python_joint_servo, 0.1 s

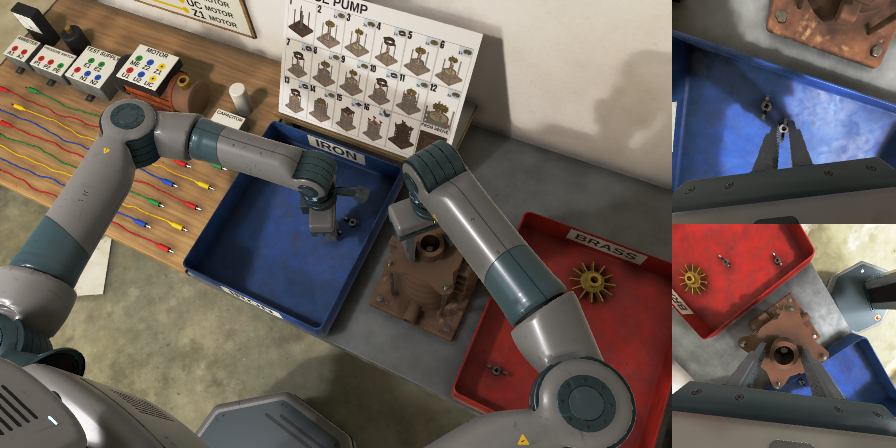R joints 100 33 -93 98 -82 92 11, 621 -153 1040, 0 -1 -100, -81 58 0, 66. L joints 83 25 -99 95 82 -79 16, 607 84 844, 0 0 -100, -83 -56 0, 16. Torso joints 713. Base. Camera 272 -333 1980, 28 33 -90, 57 -81 -12
right.servo_j([1.737, 0.568, -1.618, 1.707, -1.434, 1.598, 0.190])
right.gripper.move(0.066)
left.servo_j([1.449, 0.429, -1.727, 1.666, 1.433, -1.375, 0.283])
left.gripper.move(0.016)
torso.move(0.713)
base.move(0.000, 0.000, 0.000)

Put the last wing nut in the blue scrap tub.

right.servo_j([1.728, 0.571, -1.622, 1.712, -1.445, 1.589, 0.191])
left.servo_j([1.443, 0.429, -1.730, 1.666, 1.424, -1.369, 0.285])
left.gripper.move(0.000)
